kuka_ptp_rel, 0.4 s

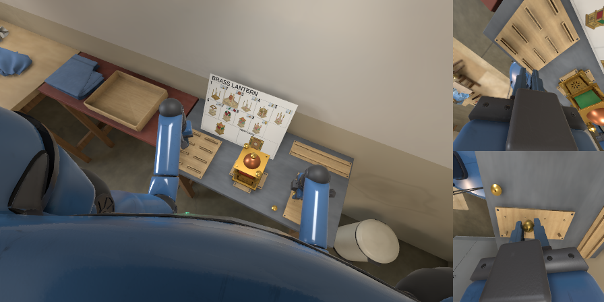R joints -1 -8 100 0 -92 -93, 386 -212 92, 0 0 -100, 100 6 0, 24. L joints 13 4 104 0 -108 12, 450 298 189, 0 0 -100, 42 -91 0, 13. Torso joints 823. Base. Camera 91 16 948, 43 12 -89, 26 -97 0

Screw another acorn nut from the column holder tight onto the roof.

R: PTP_REL {A1 -4.60, A2 2.80, A3 1.63, A4 0.08, A5 -4.46, A6 -11.63}
R: GRIP(0.0)
